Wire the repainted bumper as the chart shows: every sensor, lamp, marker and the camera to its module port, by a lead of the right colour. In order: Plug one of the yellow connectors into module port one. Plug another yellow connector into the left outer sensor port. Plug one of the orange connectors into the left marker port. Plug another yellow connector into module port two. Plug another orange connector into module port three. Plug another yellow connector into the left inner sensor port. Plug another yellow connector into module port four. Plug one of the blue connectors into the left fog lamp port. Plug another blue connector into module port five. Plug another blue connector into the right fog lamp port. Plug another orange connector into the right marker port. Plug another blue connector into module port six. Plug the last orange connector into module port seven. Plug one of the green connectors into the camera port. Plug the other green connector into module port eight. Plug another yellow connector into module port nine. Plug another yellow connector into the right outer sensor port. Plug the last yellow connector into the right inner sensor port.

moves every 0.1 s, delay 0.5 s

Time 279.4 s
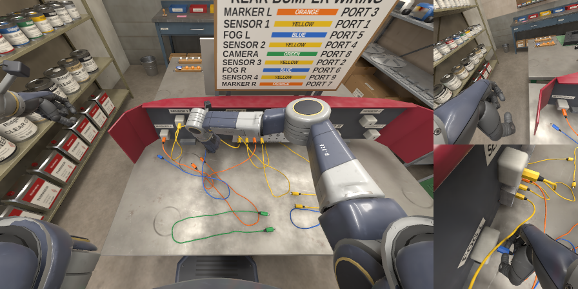C552 R488640358454581536587550497002t517534606i518558608m507545563r490543556l478541551e557565315 L390583338533593519551500414015t518474606i517431607m506456574r490459566l478460559e379583243 E500552

R501498510
R501497509
R502497505i504479486
R503498501
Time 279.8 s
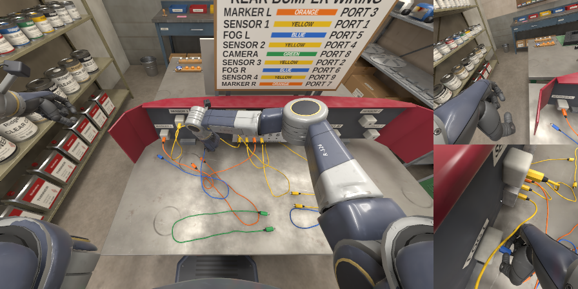C552 R488640360454582535587550497001t516535605i518558608m507545563r490543556l478541551e555566316 L390583338533593519551500414015t518474606i517431607m506456574r490459566l478460559e379583244 E500552

R503499499
R503499499
R502499501
R502499503
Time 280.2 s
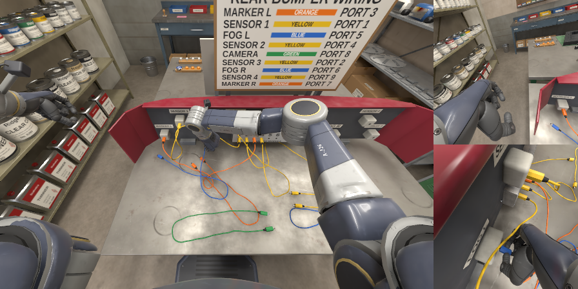C552 R488640360454581536586550497001t515536605i519558608m507545563r490543556l478541551e555566316 L390583338533593519551500414015t518474606i517431607m506456574r490459566l478460559e379583244 E500552

hold
hold
hold
R500497506498500500500
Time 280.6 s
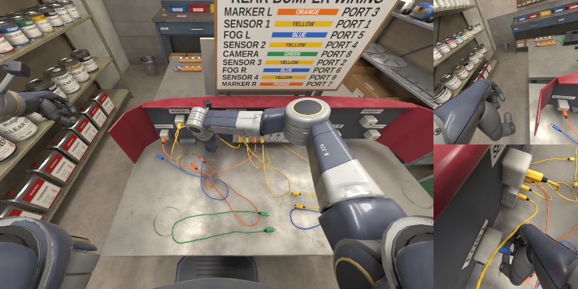C552 R488640359454581536586550497001t516535605i519558608m507545563r490543556l478541551e557565315 L390583338533593519551500414015t518474606i517431607m506456574r490459566l478460559e379583243 E500552

R499496508495500500500
R499495510494500500500
R500495511495500500500
R501497509498496501500
R501498507503494501500
